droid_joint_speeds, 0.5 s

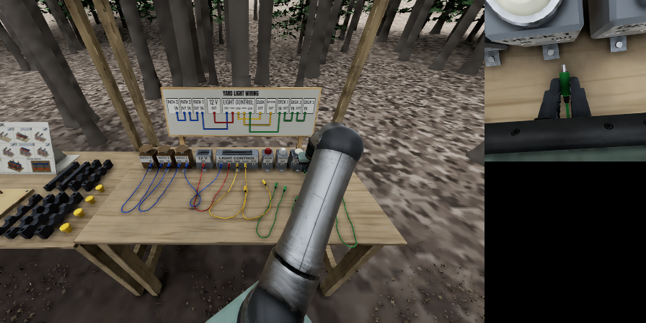R joints 66 45 13 80 -4 42 -21, 408 -554 51, 21 -15 -97, -57 -82 0, 11. Torso joints 482. Head -33 39. Camera 5 104 665, 65 -42 -63, -54 -84 0

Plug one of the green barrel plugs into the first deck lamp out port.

[-0.02, 0.08, 0.01, -0.14, -0.01, 0.08, -0.03, 1.00, 0.000, 0.00, 0.00]
